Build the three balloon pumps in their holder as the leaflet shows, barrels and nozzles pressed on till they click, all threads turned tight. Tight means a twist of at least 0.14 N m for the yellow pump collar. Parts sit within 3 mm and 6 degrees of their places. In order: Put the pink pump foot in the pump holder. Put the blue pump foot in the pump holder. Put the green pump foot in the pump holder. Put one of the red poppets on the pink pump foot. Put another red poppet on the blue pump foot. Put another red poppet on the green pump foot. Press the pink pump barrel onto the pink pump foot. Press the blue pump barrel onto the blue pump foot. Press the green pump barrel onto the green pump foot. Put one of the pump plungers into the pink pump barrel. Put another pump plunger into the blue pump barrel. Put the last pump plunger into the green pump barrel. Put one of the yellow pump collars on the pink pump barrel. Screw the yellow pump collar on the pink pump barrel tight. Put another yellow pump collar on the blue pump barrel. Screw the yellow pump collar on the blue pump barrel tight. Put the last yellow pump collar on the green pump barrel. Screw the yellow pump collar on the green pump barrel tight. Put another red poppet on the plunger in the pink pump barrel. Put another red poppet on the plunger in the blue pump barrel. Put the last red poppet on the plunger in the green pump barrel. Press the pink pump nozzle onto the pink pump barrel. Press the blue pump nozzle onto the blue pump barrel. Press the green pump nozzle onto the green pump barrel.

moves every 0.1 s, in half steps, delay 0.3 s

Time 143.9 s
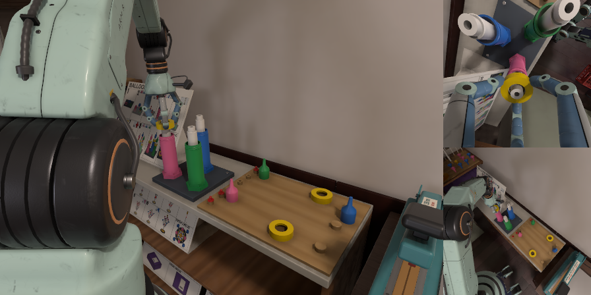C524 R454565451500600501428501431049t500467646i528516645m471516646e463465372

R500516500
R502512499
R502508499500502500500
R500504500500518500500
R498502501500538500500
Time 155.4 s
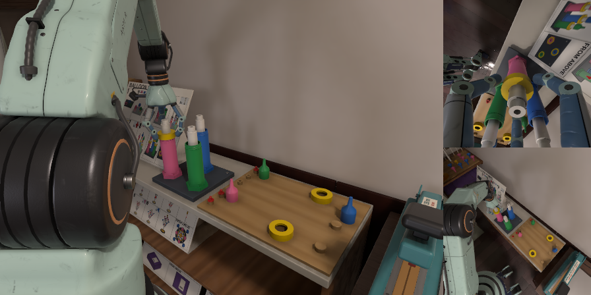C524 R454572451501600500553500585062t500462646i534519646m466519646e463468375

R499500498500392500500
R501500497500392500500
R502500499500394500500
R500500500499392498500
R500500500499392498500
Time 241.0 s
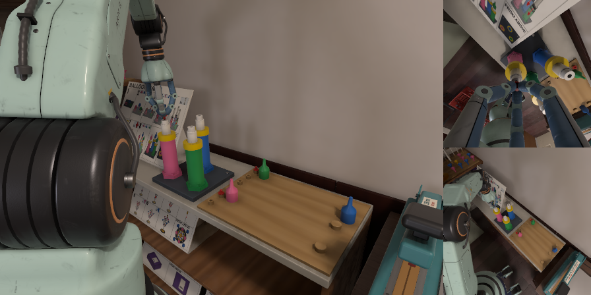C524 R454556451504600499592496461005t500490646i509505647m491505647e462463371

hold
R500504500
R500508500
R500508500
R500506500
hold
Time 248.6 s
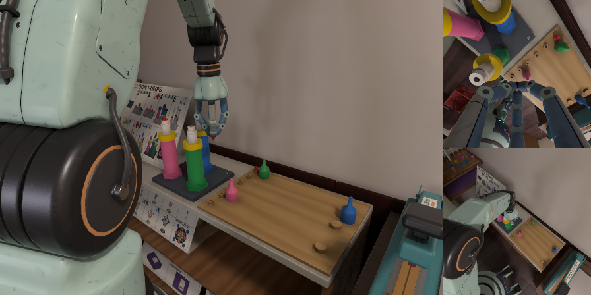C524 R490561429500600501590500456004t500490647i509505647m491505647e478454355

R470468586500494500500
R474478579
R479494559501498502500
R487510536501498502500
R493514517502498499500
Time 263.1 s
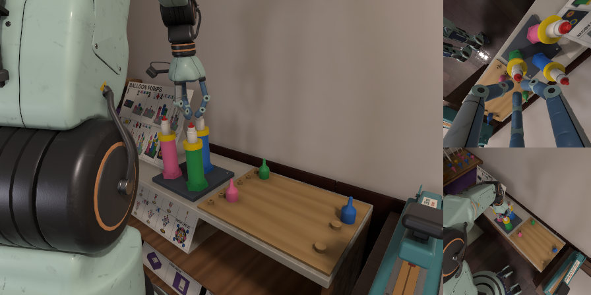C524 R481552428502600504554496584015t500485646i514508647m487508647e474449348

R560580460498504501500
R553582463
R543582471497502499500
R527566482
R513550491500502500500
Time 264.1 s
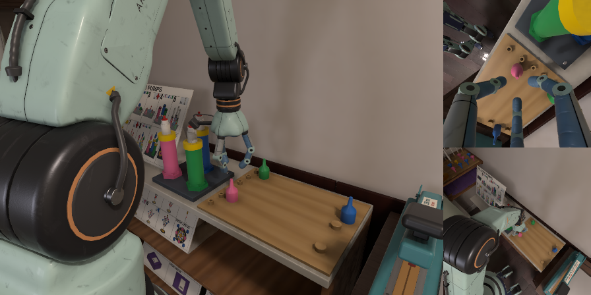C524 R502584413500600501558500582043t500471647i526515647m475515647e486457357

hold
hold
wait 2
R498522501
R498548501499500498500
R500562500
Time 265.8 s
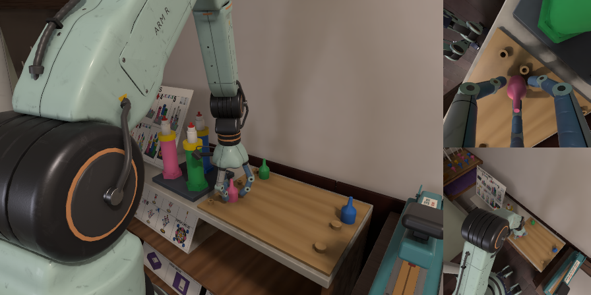C524 R502605413501600500558499582041t500472647i525514647m476514647e490469369

Rt500506498i492495496m508495496
Rt500515493i480488489m521488489
Rt500523488i471483481m529484481
R500496500t500520490i474485484m526486484
R500478500t500519491i475486485m524487486
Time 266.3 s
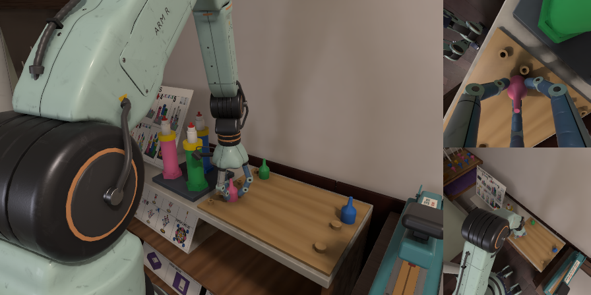C524 R502605413501600500558499582028t500478646i519511646m481510646e490469369

R500456500t500518491i476487486m523488486
R499428498
R499408498t500517492i477487487m523489487
R498396501
R494394505500500500500
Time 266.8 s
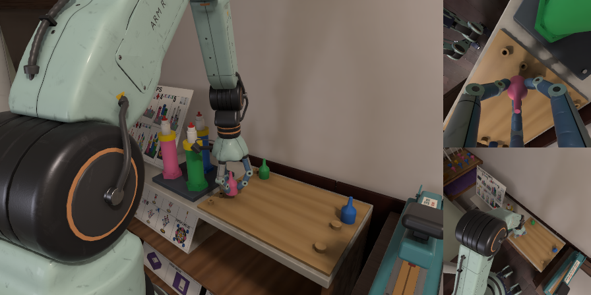C524 R502596413501600501558499582026t500479646i519511646m482509646e488463364

R484396513
R472400524
R459412533m522489488
R446420544
R435434552
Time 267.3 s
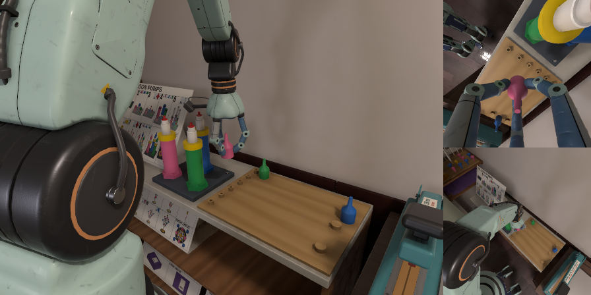C524 R499567416501600501558498582026t500479646i519511646m482510646e481451349

R427448559
R422462563
R419468565
R419476565
R417482566
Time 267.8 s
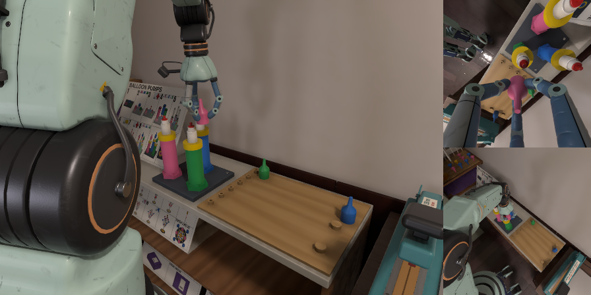C524 R481550430501600501558499582026t500479646i519511646m482510646e473450351

R418490563
R425500559501500502500
R445516542
R468526526
R486524512
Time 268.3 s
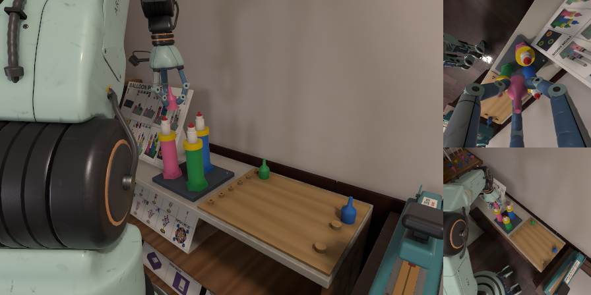C524 R460546446501600501558499582026t500479646i519511646m482510646e467456362

R496518502
R500512500
R500508500
Rt500516492i478487487m522490488
hold
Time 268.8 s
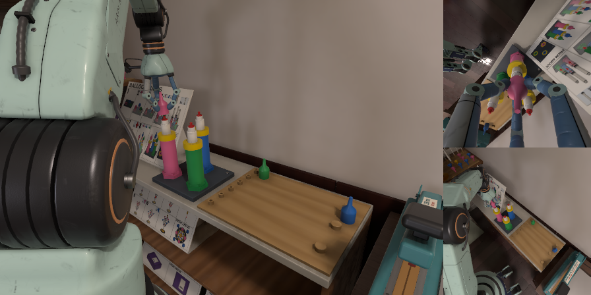C524 R454551451501600501558499582026t500479646i519511646m482510646e463461368

hold
hold
Rt500517492i477487486m523489487
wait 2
R502508499
R504516498498500501500
R502516499
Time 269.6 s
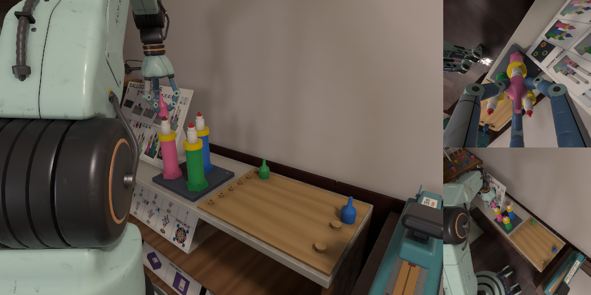C524 R454552451500600501558499582026t500479645i519511646m483510646e463461369

R500514500
R500510500
R500508500
R500508500
R500508500
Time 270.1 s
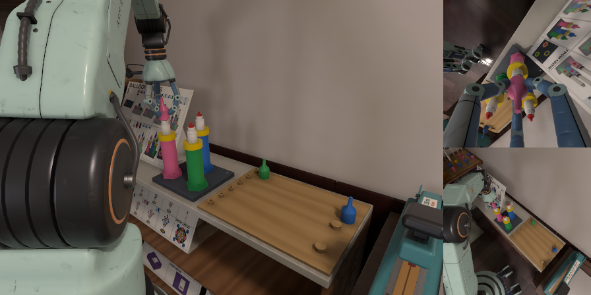C524 R454556451500600500558500582026t500479645i519511646m483510646e463463370

hold
hold
R500510500
R500516500
R502520499
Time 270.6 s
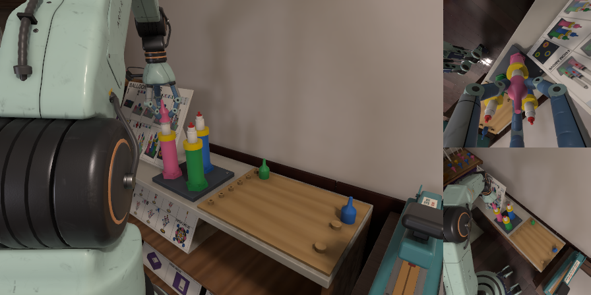C524 R454557451500600500558500582026t500479645i519511646m483510646e463463370

R500520500
R500522500
R500522500t500518491i475486485m525489486
R500518500t500519491i474486485
Rt500519490i474485484m526489485
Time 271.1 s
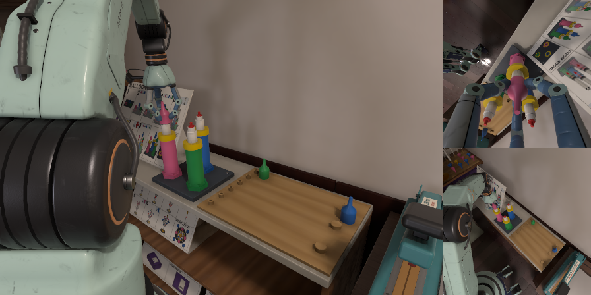C524 R454558451500600501558499582026t500479645i519511645m483510645e463463371

R500516500m526488485
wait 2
R500510500t500510496i485492494m514493494
R500504500t500500501i499500500m501500500
R500502500t500498500i501501500m498501500
Rt500496500i503502500m497502500
Rt500496499i503502499m497502499
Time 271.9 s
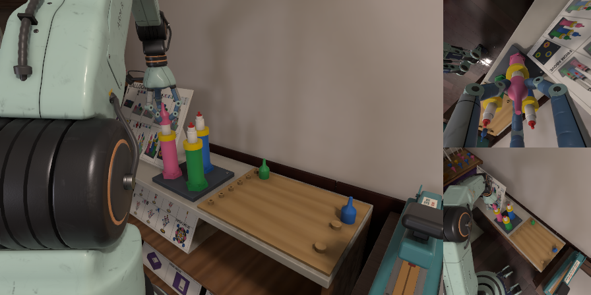C524 R454559451500600501558499582026t500480645i519511646m483510645e463463371

Rm497502500
Rt500498500i502501500m496502500
R500496500t500498501i502501501m496502501
R500476500t500497501
R500450500
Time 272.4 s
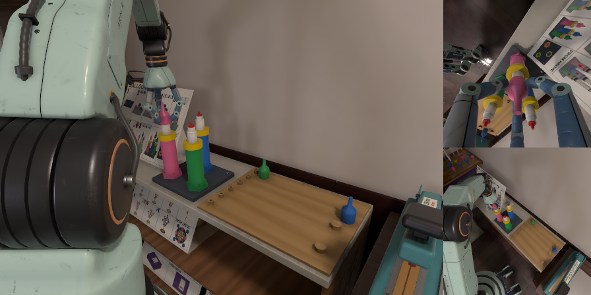C524 R454559451500600500558500582036t500474645i523513645m479513645e463464371

R503432496t500498501
R511426494i501501500
R536448479500498500500m499500500
R565474464
R582498455500496500500
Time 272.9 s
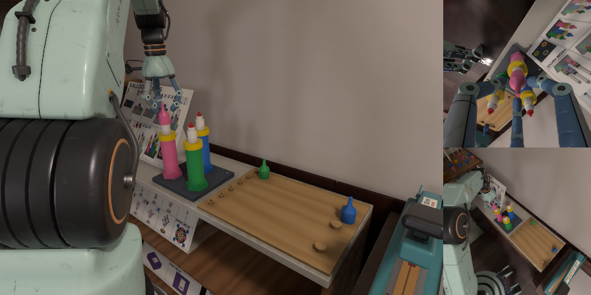C524 R454550450500600500558500582041t500471646i525514646m475515646e463461368

R589512451
R591520450500496500500
R589524449500496500500
R589528449499496498500
R589528449499496498500
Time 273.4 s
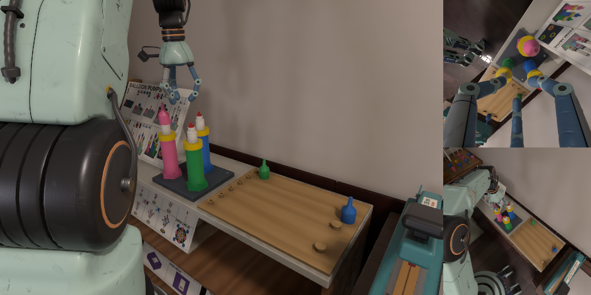C524 R472544441500600501556499583043t500471647i525515646m475515646e471454358

R589528449
R590530448499496498500
R589530449499496498500
R588528452499496498500
R589528451499496498500
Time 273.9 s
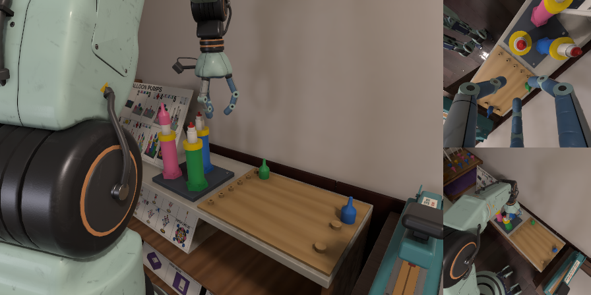C524 R497551427500600501553499585043t500471647i525515646m474515646e479451350

R589530449499496498500
R587530450
R587528450500496500500
R589528449
R589530451499496498500
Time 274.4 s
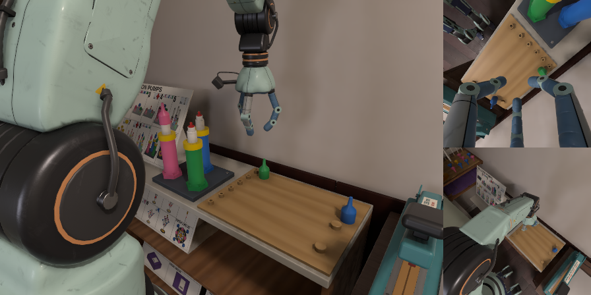C524 R522559413500600501549499587043t500471647i525515646m474515646e488452347

R589532451
R589532449499496498500
R587534450
R586536453501496497500
R579542457
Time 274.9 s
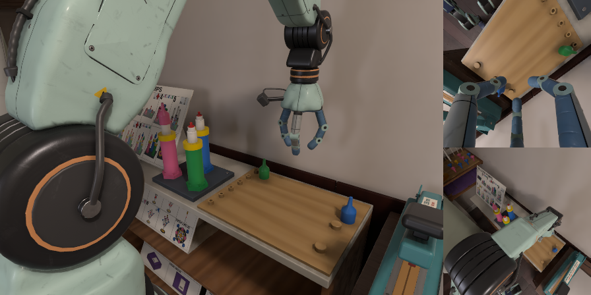C524 R549569398500600500546500589043t500471647i525515646m474515646e502457345

R567546460499498498500
R547542473499498498500
R525536487
R509526495
R502520499
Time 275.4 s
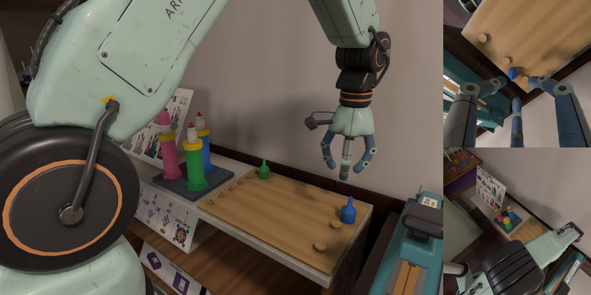C524 R569579386500600500543500590043t500471647i525515646m474515646e513464345

R500512500
R498508501
hold
hold
hold
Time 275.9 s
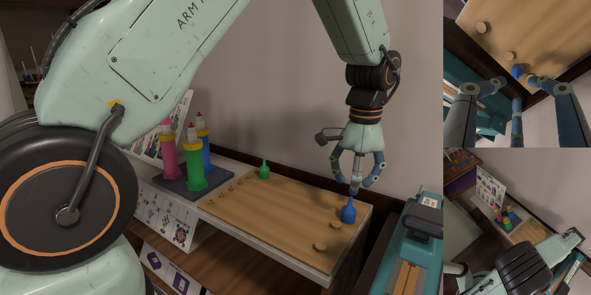C524 R572586385501600500543499590043t500471647i525515646m474515646e517468346

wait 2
R500522500
R500548500
R502562499
R502564499
R500556500
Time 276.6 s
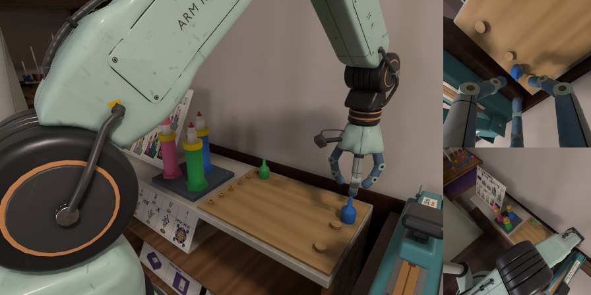C524 R572589385501600500543499590043t500471647i525515646m474515646e519471347

R500544500
R500528500
R500514500
hold
R500502500t500505500i497498500m504498500
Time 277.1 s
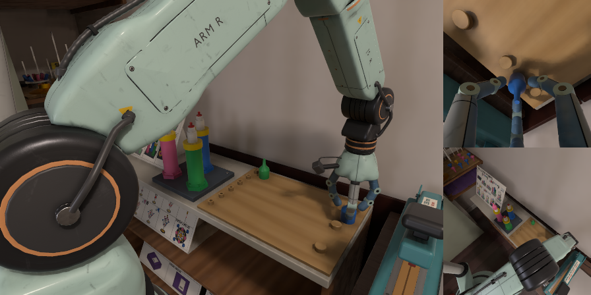C524 R572603385501600500543500590043t500471647i525515646m474515646e523478350

hold
R500502500t500505500i497498500
Rt500505500i496498500m504498500
Ri497498500m504498500
Ri497498500m504498500
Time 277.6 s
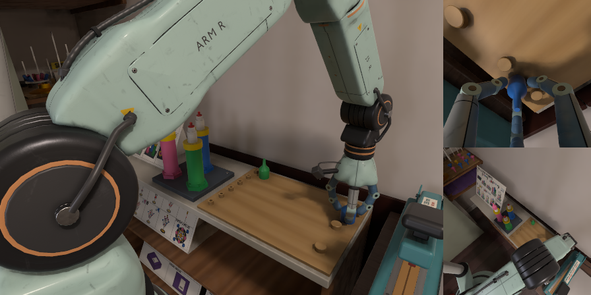C524 R572605385501600500543499590036t500475647i523514646m477513646e524479350

Ri499499500m501499500
R498498501t500511495i488493494m511493494
R498480501t500518491i479488488m521488488
R493460504t500519491i478487488m522487487
R475444517t500517492i480488489m520488489
R455438535i480487489
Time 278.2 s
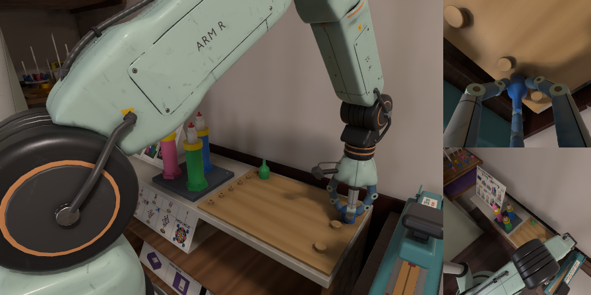C524 R572605385501600500543499590028t500479646i520512646m481511646e523478350

R442438548
R434446555
R429450558501502502500
R427454559
R427456559
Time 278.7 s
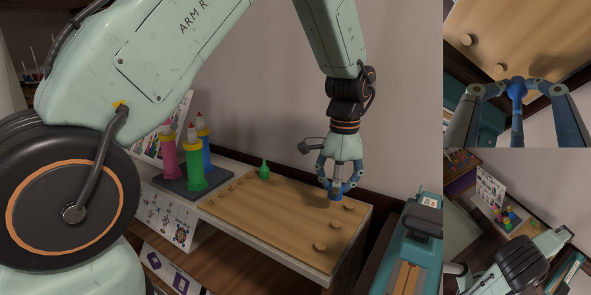C524 R561589393501600500543499590027t500480646i519512645m482511646e511467351

R425458559
R426460561498502501500i481488490m519487489
R427460559
R425460559501502502500
R425462559
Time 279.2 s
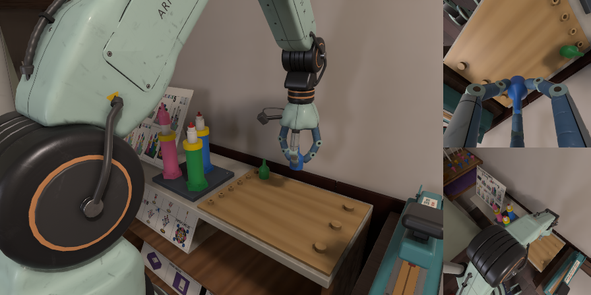C524 R541577409501600501544499590027t500480646i519512645m482511646e499461354

R426460561
R426460561
R425460559
R425460559500502500500i482487490
R425462559
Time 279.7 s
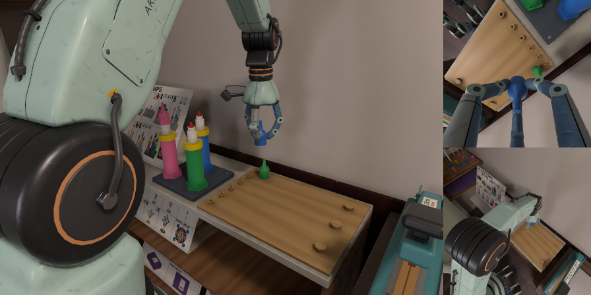C524 R520566426501600500545499589027t500480646i519512645m482511646e489459358

R425464559501502502500
R425464559
R425466559
R427470559
R432478556
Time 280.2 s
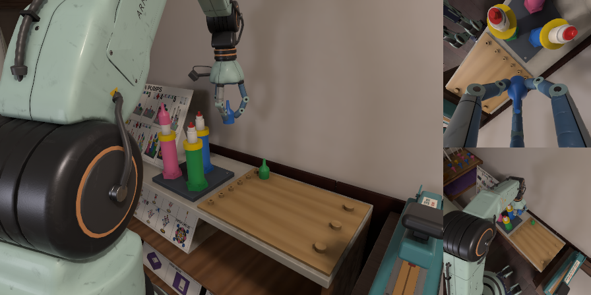C524 R501556441501600501547499588027t500480646i519511645m482511646e482460363

R450492542
R466504527501502502500
R484510513
R495512503500500500500
R500512500
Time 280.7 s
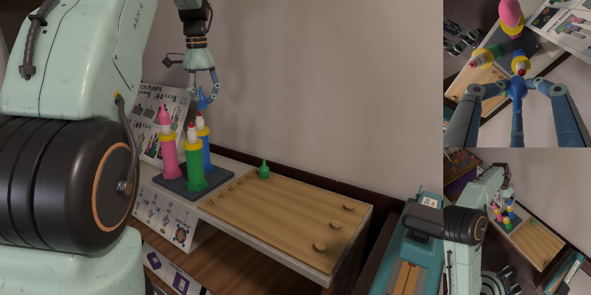C524 R482549456501600500547499588027t500480646i519511645m482511646e474466372

R500508500
hold
hold
hold
Rm518487489
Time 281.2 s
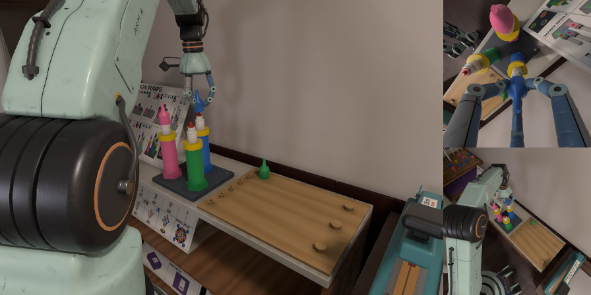C524 R480552457500600500548499588027t500480646i519511645m482511646e473467373

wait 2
R502508499
R502516499
R502516499
R500512500
R500510500
R500510500
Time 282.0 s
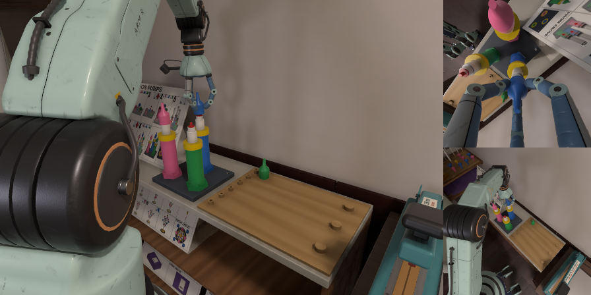C524 R480554457500600500548499588027t500480646i519511645m482511646e474468374

R500510500
R500508500
R500506500
hold
R500504500498500501500
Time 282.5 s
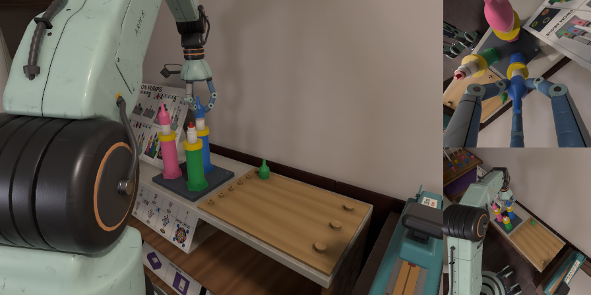C524 R480557457500600501548499588027t500480646i519511645m482511645e474468374

hold
hold
R500510500
R500516500
R500520500
R500520500i481487489m518486489
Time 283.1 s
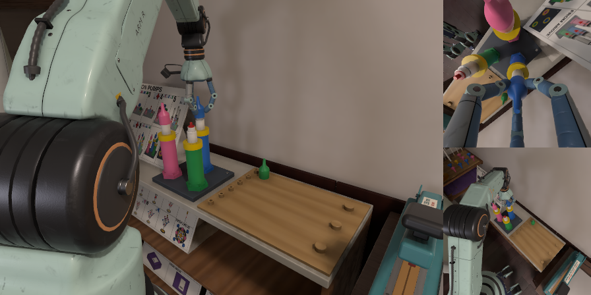C524 R480557457500600500548500588027t500480646i519511645m482511645e474469375

R500522500
R500524500t500519491i480487489m519486489
Rt500520490i479486488m520485488
Ri477487487m523487487
R500518500
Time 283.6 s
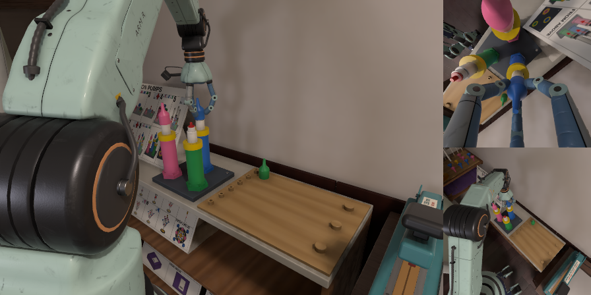C524 R480559457500600501548500588026t500479646i519511645m482510645e474469375

hold
Rt500520490m523486486
Rt500521490i476486486
Rm524486486
hold
R500516500t500516493i481489490m518489490
R500510500t500505498i493496498m507496498
R500504500t500499500i501500500m499500500
Rt500497500i502501500m498501500
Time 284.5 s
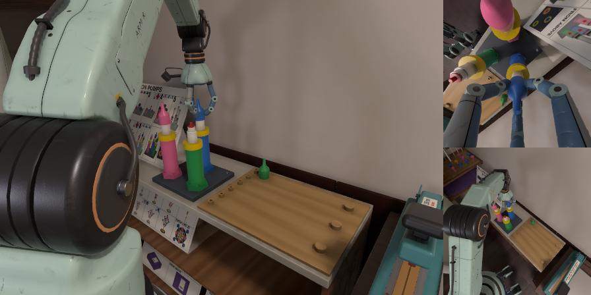C524 R481559457500600501548500588026t500480646i519511645m483511645e474469375

R500504500t500495500i504502500m496502500
Rt500493500i505503500m494503500
Rt500494500i506503501m495502501
R500496500i502501501
R500476500
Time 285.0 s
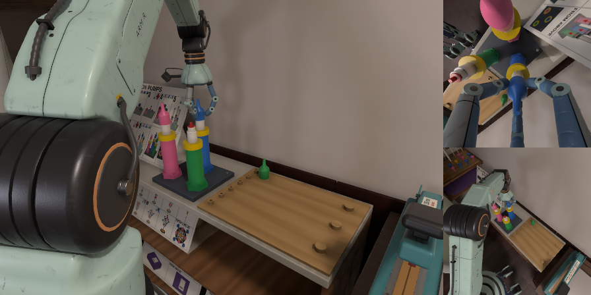C524 R481559457500600500548500588036t500474646i523514645m478513645e474469375

R500452500
R500434500
R508428498500502500500
R531454490500510500500
R558490481500518500500
